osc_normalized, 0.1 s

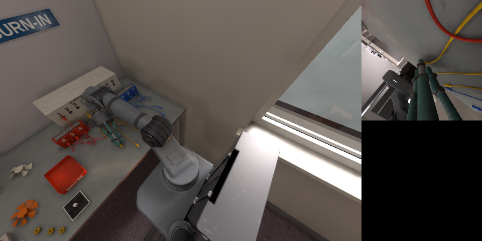R 473 55 30, -77 22 -59, 57 -17 -80, 24. Base. Camera -18 110 726, 33 -47 -82, -82 -58 0

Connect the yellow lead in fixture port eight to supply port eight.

[-0.007, -0.003, -0.013, 0.006, 0.006, -0.004, 0.63, 0.000, 0.000, 0.000]
